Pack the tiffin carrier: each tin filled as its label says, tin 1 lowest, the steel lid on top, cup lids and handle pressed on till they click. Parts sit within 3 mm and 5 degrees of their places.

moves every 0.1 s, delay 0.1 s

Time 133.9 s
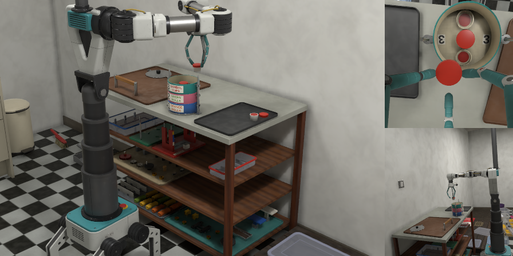C523 R504688909500600500465500594048t500468699i527516699m476514699e525618820

R480497510
hold
R497499500
hold
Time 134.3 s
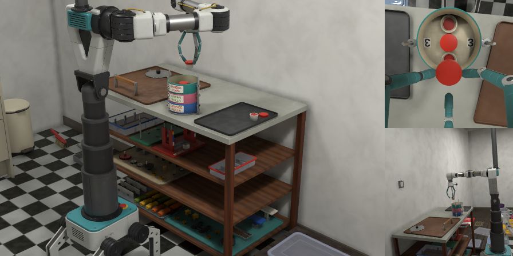C523 R499688911500600500465500594048t500468699i527516699m476514699e525618823

hold
hold
R499509500
R499520501
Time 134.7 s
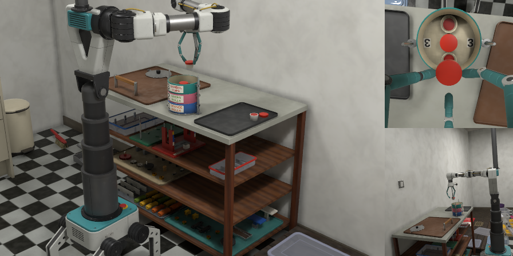C523 R499688911500600500465500594048t500468699i527516699m476514699e525618823

R499537501
R499547501500499499500
R498548501
R498540500e498520501
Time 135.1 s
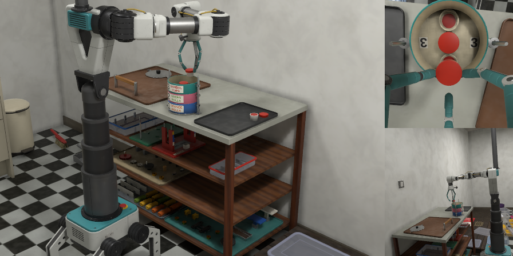C523 R499703912500600500465500594048t500468699i527516699m476514699e524626824

R498530500e499512499
R499522500t500502500i499497500
R499514500t500501500i500499500
R500505501t500499500i500501500
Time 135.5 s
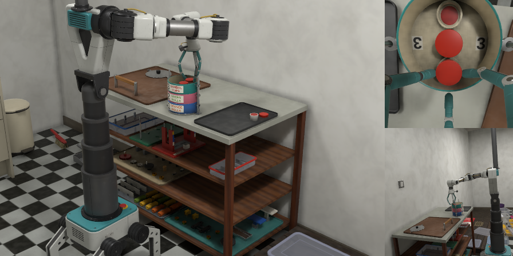C523 R499712912500600500465500593049t500468699i528516699m476514699e524629824

R499500501t500499500i501501500m499501500
Rt500498500i501501500m498501500
Rt500497500i502501500m497502500
Ri502501500m497502500
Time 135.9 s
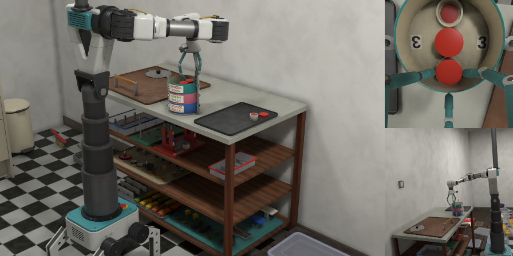C523 R500712912500600500465500593052t500466699i529518699m474515699e524630824

Rm496502500
Ri502500500m496502500
R499499500m497502501
R499497500
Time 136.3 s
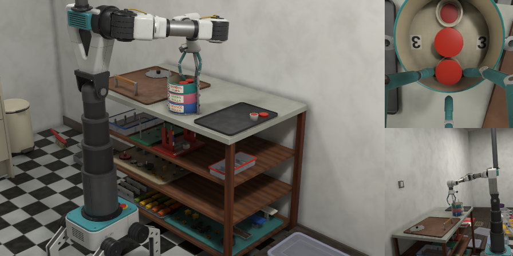C523 R499712912500600500464500593058t500465699i531518699m470517699e524630824

R499490500
R501480499
R512470494
R527465488
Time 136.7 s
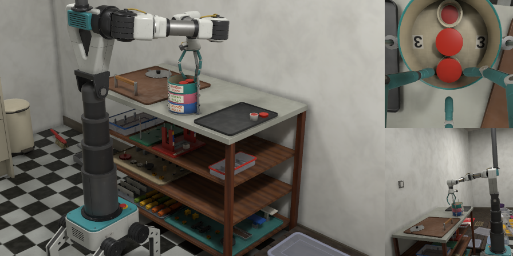C523 R501707912500600500464500593059t500465699i531518699m469518700e524627823

R545474479500501500500
R558486474
R565501471e507497464
R567509470
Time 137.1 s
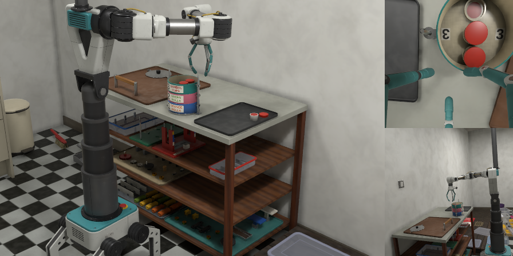C523 R519701904500600501465499594059t500465699i531518699m469518700e527624812

R566516471
R566519471500501500500
R565522471
R565524471e501508487
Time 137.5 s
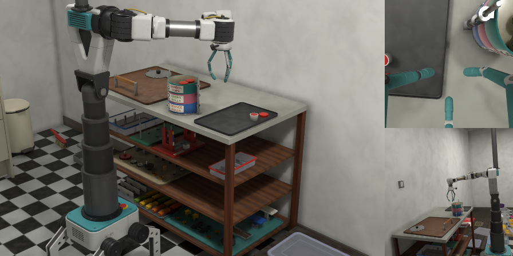C523 R542708894499600500466499594059t500465699i531518699m469518700e528626803

R563527472e500508492
R563528472
R562530473500501499500
R560532473
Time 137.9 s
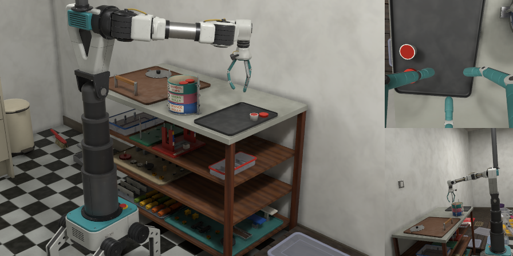C523 R564718885499600500466499594059t500465699i531518699m469518700e528629801

R557533475
R551532477
R538528483500500498500
R524521488
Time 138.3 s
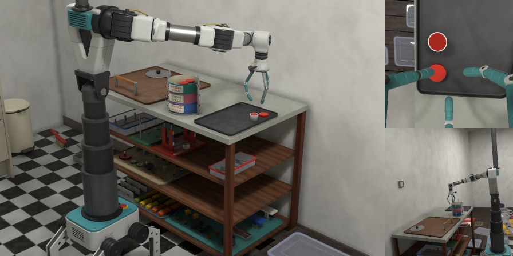C523 R583729877499600500467499594059t500465699i531518699m469518700e527635807

R510512494
R503504497
hold
hold
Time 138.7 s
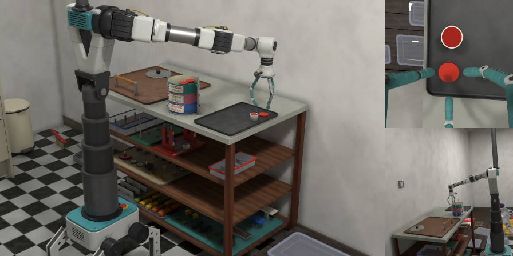C523 R586733876500600500467500594059t500465699i531518699m469518700e526637808

hold
hold
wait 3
R498504500
R497511499e499505508
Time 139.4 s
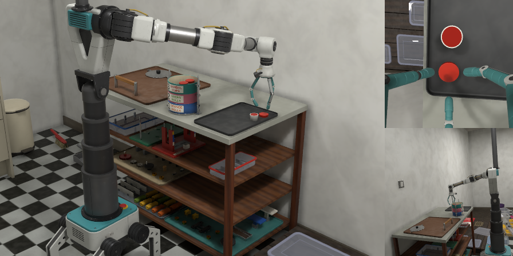C523 R586733876500600500467500594059t500465699i531518699m469518700e526637808

R497520499e497509511
R497523499
R498522499
R498518499
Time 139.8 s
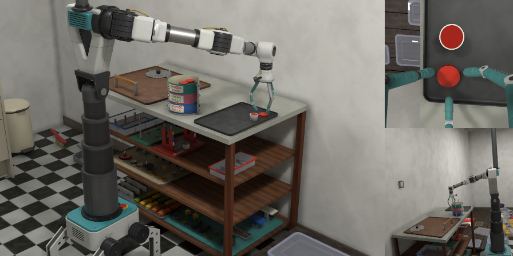C523 R586741876500600500467500594059t500465699i531518699m469518700e525640810

R498510499
hold
R498500499
Rt500502500i498499500m503498500
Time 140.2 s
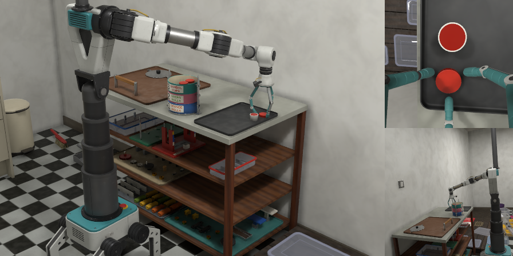C523 R586744876500600500467500594059t500465699i531518699m469518700e525641811

Rt500505500i496498500m505497500
hold
Rt500505500i496497500m505497500
Rt500505500i496497500m504497500
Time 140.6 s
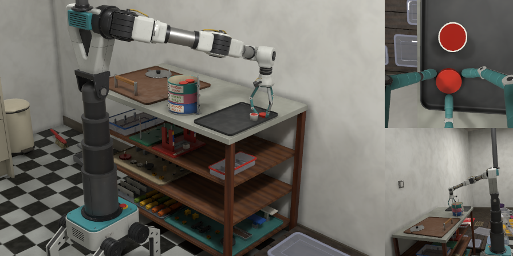C523 R586744875500600500467500594049t500470699i527516699m474515700e525642811

Ri496497500
Rt500504499i494497499m506497498
Rt500507498i490494497m511494497
Rt500508498i490494497
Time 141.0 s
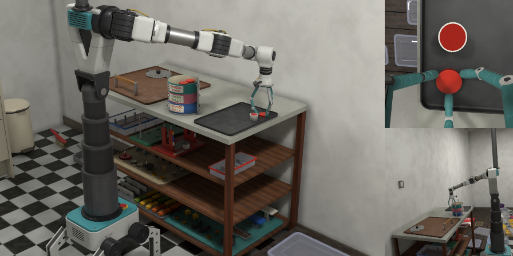C523 R586744876500600500467500594042t500473699i524514699m477514699e525642811

Rm510494497
hold
hold
R496489498
R493480495
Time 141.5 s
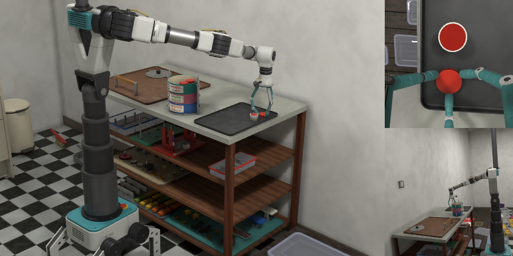C523 R586744875500600500467500594041t500473699i524513699m478513699e525641811

R485468488
R477465481
R476472480
R480482483
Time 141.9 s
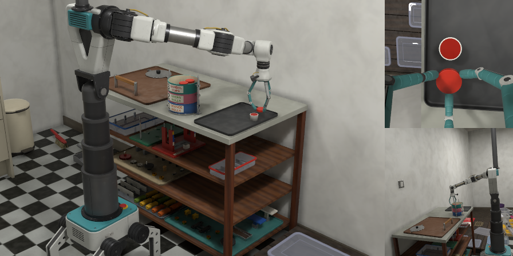C523 R580733870501600500467500594041t500473699i524513699m478513699e527636797

R487493490
R494497496m509493497
hold
R498498500500500501500
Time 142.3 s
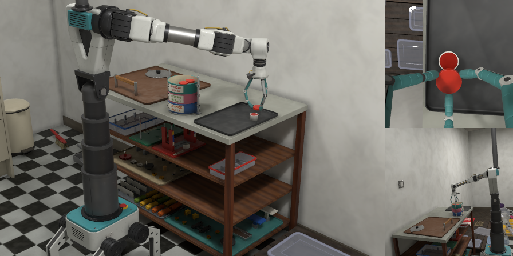C523 R577732868501600500467500594041t500473699i524513699m477513699e527635793

Re501498505
hold
hold
hold
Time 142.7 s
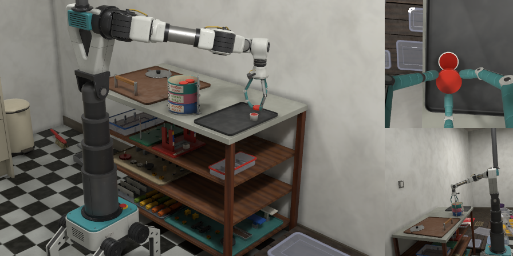C523 R577732868500600500467500594041t500473699i524513699m477513699e527634794

R494500494
R489503488
R485506484500501499500
R486507484
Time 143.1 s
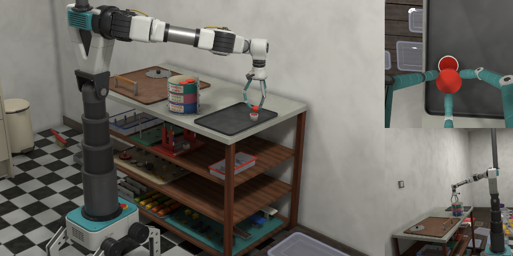C523 R575733865500600500467500594041t500473699i524513699m477513699e527634789

R490507490
R494507494
R497507498
R498506499
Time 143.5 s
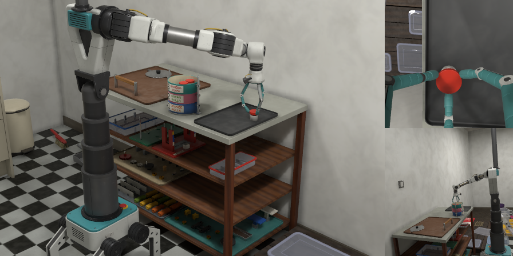C523 R573736862500600500468500595041t500473699i524513699m477513699e527635786

R499505500
R499504500t500505499i493496498m506495499
Rt500502500i498499500m502498500
R498501500t500499500i501500500m499500500
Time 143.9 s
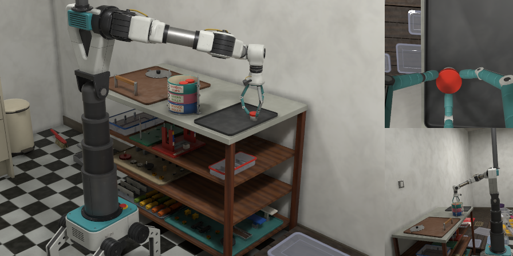C523 R573738862500600500468500595042t500473699i524514699m477513700e527636787

Rt500499500i501501500m499501500
Rt500498500i502501500
Rt500498500i502501500m498501500
Rt500497500i502501500
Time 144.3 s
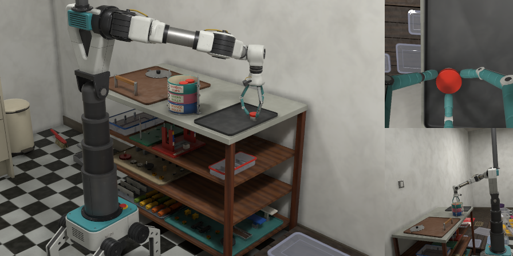C523 R573738862500600500468500595047t500470699i526515699m475514700e527636787

Rt500498500m497502500
Ri501501500
Rt500499500
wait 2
R499492500
R499486500t500502500i498499500m503499500
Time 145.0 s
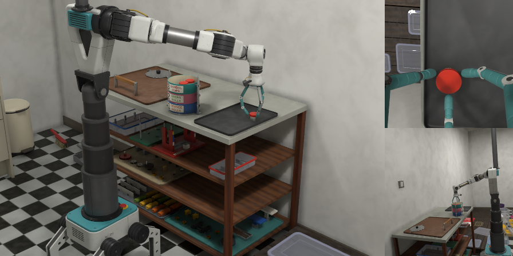C523 R573738862500600500468500595051t500468699i528516699m472516700e527636787

R499486500t500508500i493496500m508496500
Rt500512500i490494500m511494500
Rt500511500i490494500m510494500
Rt500501500i498499500m502499500
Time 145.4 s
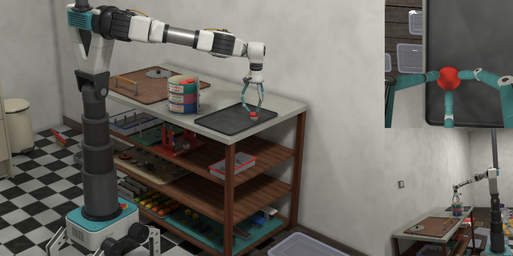C523 R573735862500600500468500595029t500479699i518510699m483510700e527635786

Rt500508498i490494497m510494497
Rt500502500i498499500m502499500
Rt500504501i497498501m502498501
Rt500501500i498499500m502499500
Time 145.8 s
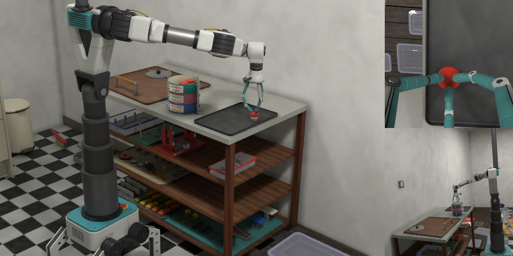C523 R573735862500600500468500595020t500483699i514508699m487508699e527635786

Rt500513495i483490493m517490493
Rt500501500i500500501m499500500
Ri505503502m495503502
R498499500
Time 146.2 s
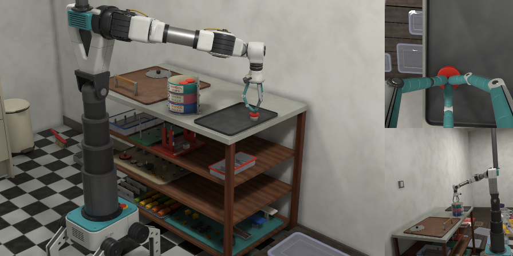C523 R573735862500600500468500595012t500486699i510506699m490505698e527635786

R498504500
R498510500
R498514500
R498517499
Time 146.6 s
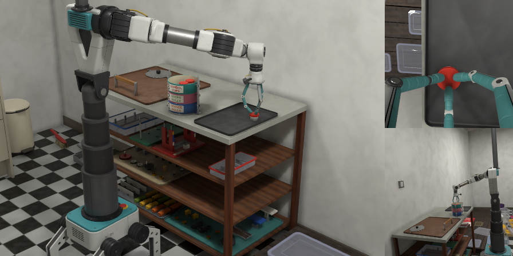C523 R573736862501600501468500595018t500484699i514507699m487507699e527635787

R499517499
Rt500504499i494498499m506497498
Rt500513496i484491495m516491494
Rt500522492i472485488m527484487
